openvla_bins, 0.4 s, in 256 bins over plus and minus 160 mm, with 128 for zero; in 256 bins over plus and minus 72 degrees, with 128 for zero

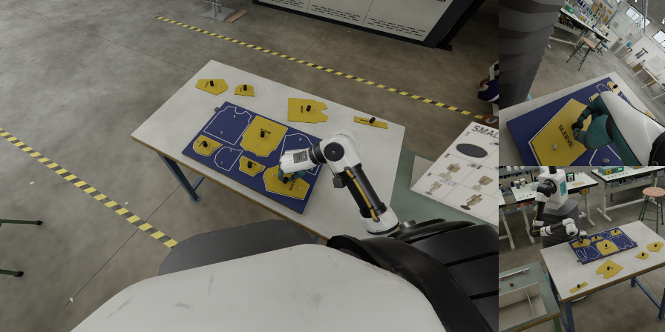R 125 43 663, -8 49 87, -100 -6 -6, 4, tips 15 32 124, 16 59 126, 7 45 63, -10 43 56, -22 42 51. Base. Camera 1489, 0 -49 -87

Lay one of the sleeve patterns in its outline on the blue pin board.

128 128 128 128 128 128 21 128 119 130 127 138 130 128 128 128 128 128 128 128 128 128 128 128 128
